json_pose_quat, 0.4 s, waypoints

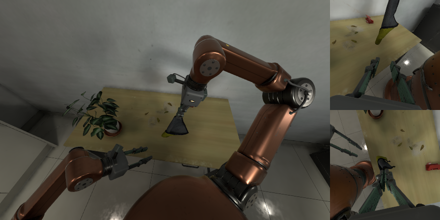R 414 -272 328, 13 12 -98, 71 -71 0, 2. L 411 -63 161, -7 -77 -64, -100 9 0, 40. Camera 225 -45 743, 48 -36 -80, -60 -80 0
{"right": {"position": [0.414, -0.272, 0.328], "rotation": [0.033, -0.920, -0.381, -0.083], "gripper": 0.002}, "left": {"position": [0.411, -0.063, 0.161], "rotation": [0.313, 0.612, -0.668, 0.287], "gripper": 0.040}}

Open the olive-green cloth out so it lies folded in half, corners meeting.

{"right": {"position": [0.414, -0.272, 0.329], "rotation": [0.033, -0.921, -0.380, -0.083], "gripper": 0.000}}
